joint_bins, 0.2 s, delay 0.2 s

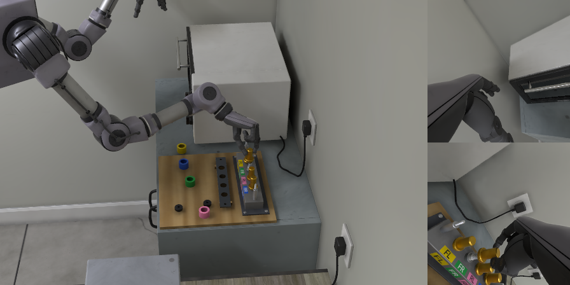R joints 23 11 75 -34 -68 23, 572 -488 121, -13 -48 -87, 87 -47 14, 6, tips 15 32 124, 22 61 126, 5 44 66, -12 42 59, -28 39 53. L joints 44 -13 97 -14 -103 -2, 616 192 328, 0 0 -100, -100 0 0, 96, tips 15 12 123, 26 -105 124, 5 -106 125, -16 -106 122, -40 -102 103. Torso joints 697. Base. Camera -442 -1766 1354, 45 66 -59, 82 -57 0

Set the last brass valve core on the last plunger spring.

127 127 125 125 130 130 0 128 128 128 128 128 128 128 128 128 128 128 128 128 128 128 128 128 128 128 128 128 255 128 128 128 128 128 128 128 128 128 128 128 128 128 128 128 128 128 128 128
